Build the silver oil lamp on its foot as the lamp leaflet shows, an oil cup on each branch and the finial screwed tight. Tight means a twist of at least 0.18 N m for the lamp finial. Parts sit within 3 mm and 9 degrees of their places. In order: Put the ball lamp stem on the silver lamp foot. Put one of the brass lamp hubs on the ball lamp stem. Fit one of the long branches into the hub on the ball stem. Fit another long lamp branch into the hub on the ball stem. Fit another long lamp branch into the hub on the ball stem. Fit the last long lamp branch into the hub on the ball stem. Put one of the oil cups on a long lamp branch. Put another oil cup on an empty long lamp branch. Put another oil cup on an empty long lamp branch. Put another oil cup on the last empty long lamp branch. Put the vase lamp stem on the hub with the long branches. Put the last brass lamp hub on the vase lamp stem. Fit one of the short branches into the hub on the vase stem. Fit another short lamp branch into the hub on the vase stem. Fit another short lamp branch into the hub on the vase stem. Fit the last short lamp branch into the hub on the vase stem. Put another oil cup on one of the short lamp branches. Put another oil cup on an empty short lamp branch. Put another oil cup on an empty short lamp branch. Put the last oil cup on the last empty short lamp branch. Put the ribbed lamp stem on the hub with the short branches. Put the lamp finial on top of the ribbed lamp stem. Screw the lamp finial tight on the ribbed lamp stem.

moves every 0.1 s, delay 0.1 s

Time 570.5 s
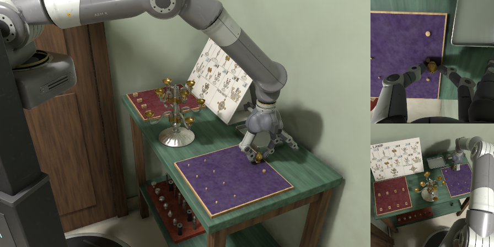C531 R562666478500600500592500540027t500473675i530625657m500523678r470625657e488535463

Rt500501500m500501500
Rt500502500i500499501m500496499r500499502
Rt500504498i500494505m500492497r500495505
Ri500493506m500491497r500493506
Rt500505498i500492506m500491497r500493506
Ri500492506m500492498r500492506
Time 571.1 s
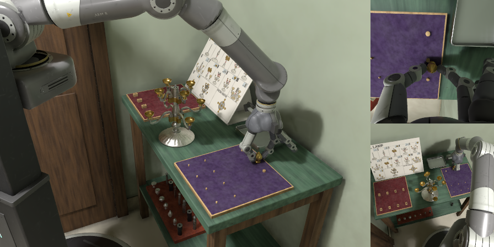C531 R562666478500600500592500540023t500475675i530619662m500521677r470619662e488535463

Ri500492506r500492506
Ri500492505r500492506
Ri500492505r500492505
Ri500492505r500493505
Ri500492505r500495503
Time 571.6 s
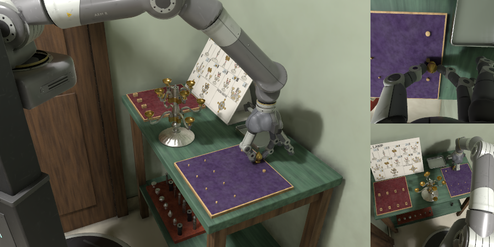C531 R562666478500600500592500540023t500475675i530607670m500521678r470607670e488535463

Ri500492504r500496502
Rr500500499
Ri500496502r500498501
Ri500496501r500496502
hold
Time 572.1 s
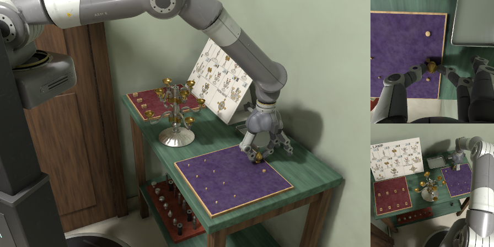C531 R562666478500600500592500540023t500475675i530597675m500521678r470603673e488535463

hold
Rr500497501
hold
Rr500497501
Rr500497501
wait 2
R500499500
R500498500
R499496499
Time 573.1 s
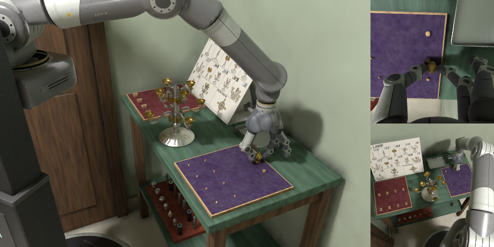C531 R562666478500600500592500540023t500475675i530594676m500521678r470595676e488534463

R499495499
R499494500
R499493500
R500493500
R500493501
